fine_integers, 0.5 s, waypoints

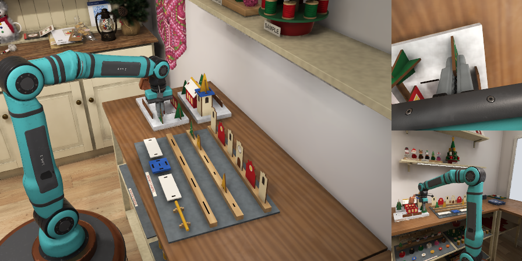R 613 47 63, 0 1 -100, -96 27 0, 4. Base. Camera -140 -1181 893, 51 66 -54, 78 -62 -2
61302,4747,6279,-18928,24987,177,351,0,0,0

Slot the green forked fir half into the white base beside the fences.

61278,4715,5968,-18925,24983,161,1752,-16,-14,0
